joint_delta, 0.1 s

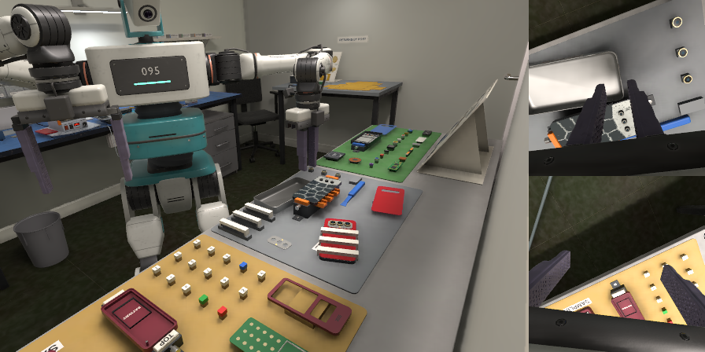R joints 105 26 -92 78 -78 97 -127, 521 -131 191, 0 0 -100, 0 100 0, 128. L joints 97 84 -96 120 90 -90 60, 358 390 77, 1 0 -100, -42 91 0, 30. Torso joints 311. Camera 1133 40 417, -88 25 -40, 29 96 -5

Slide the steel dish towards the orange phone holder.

R500500500500500500500500 L496509499506497498505500
